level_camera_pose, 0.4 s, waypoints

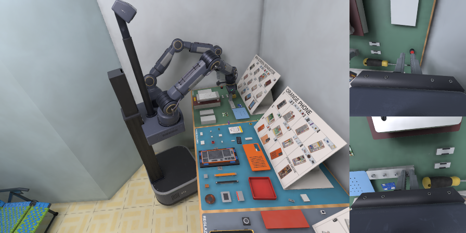R 299 734 1161, 0 100 1, 4 -1 100, 8. L 255 644 1386, 0 100 0, 4 0 100, 14. Base. Camera 766, -11 57 81, 98 19 0
R575683540500600501504499600008 L564661597500600500504500600014 B500500500

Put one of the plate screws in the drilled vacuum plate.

R572663542500600501504499600000
